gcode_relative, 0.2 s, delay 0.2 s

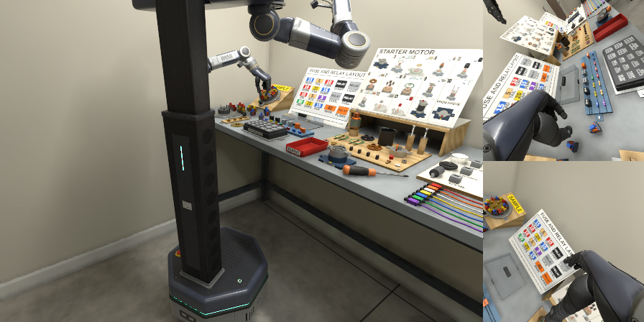R 462 -372 1237, 0 0 -100, 100 0 0, 96, tips 15 -12 123, 21 106 124, 4 106 125, -13 107 122, -28 104 102. L 512 -4 1004, 8 -3 -100, -2 100 -3, 6, tips 15 -31 125, 16 -62 125, 6 -44 75, -10 -40 66, -22 -39 59. Base. Camera -862 -655 1267, 79 46 -40, 50 -87 -1

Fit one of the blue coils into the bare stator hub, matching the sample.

T2 G91 G1 X-4.2 Y0.9 Z-5.4 A-0.5 B1.1 C0.2 S6.4
